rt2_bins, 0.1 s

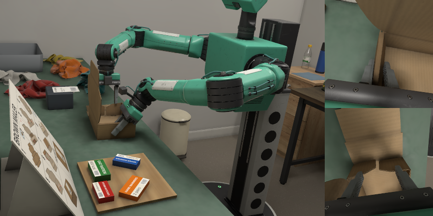R 634 -91 891, 0 15 -99, -100 -2 0, 71. L 643 127 852, 63 -2 -78, 0 -100 2, 21. Base. Camera 899 1268 1395, -34 -87 -35, -94 33 8

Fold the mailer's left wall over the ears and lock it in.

0 128 128 128 128 128 128 88 128 128 128 128 128 128 252 128 128 128
